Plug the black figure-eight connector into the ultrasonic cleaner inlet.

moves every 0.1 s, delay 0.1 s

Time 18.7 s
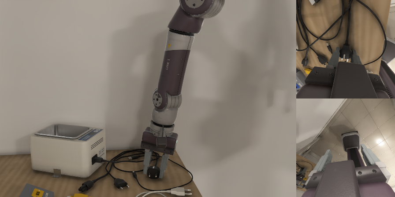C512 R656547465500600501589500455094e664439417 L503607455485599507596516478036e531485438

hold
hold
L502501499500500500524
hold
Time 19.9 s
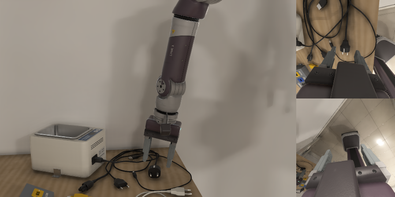C512 R656547465500600501589500455094e664439417 L505593455485599508596517478060e534471437

L507461496
L506472497
L504483498
hold
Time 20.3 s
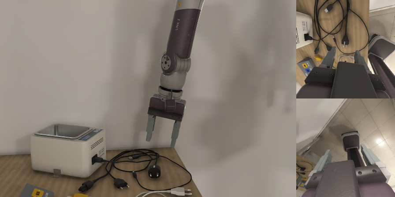C512 R656547465500600501589500455094e664440417 L507581454485599508596517478060e537459435

hold
hold
hold
hold
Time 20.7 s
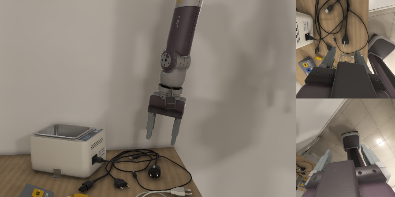C512 R656547465500600501589500455094e664439417 L507580454485599507596516478060e537458436

hold
hold
hold
hold
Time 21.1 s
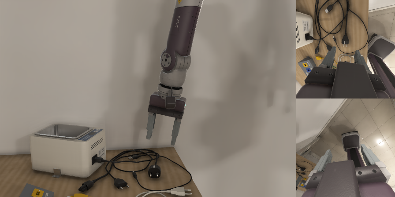C512 R656547465500600501589500455094e664439417 L508580454485599507596516478060e537458436

hold
hold
hold
hold
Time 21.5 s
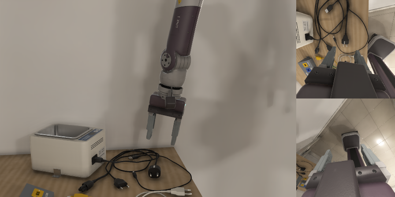C512 R656547465500600501589500455094e664439417 L508580454485599507596516478060e537458436

done
